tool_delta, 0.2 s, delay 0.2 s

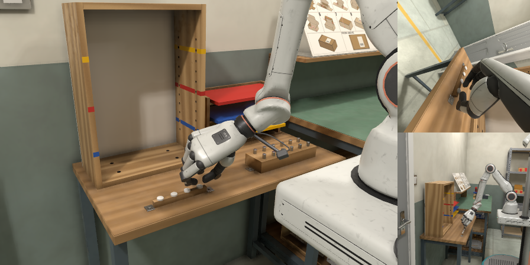R 0 448 816, -32 87 38, -85 -8 -53, 5, tips 24 47 155, 25 86 157, 9 62 105, -14 57 94, -30 55 85. Base. Camera 480, 0 35 94, 100 0 0

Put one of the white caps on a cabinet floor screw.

R507497509501500501499t500500500i499500500m500500500r500500500l500500500
